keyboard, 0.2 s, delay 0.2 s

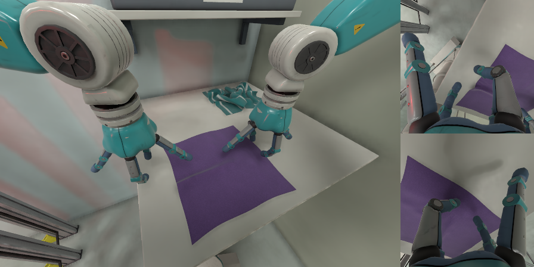R 154 260 243, 0 100 1, 25 1 -97, 37, tips 0 -26 123, 92 0 112, 0 25 123, -95 0 110. L -115 240 166, 0 100 1, -16 -1 99, 36, tips 0 25 123, 94 0 110, 0 -25 123, -92 0 112. Base. Head -6 42. Camera 296, 0 67 74, 100 0 0

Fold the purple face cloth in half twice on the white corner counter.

L> d26 f8 s2 q2 x1
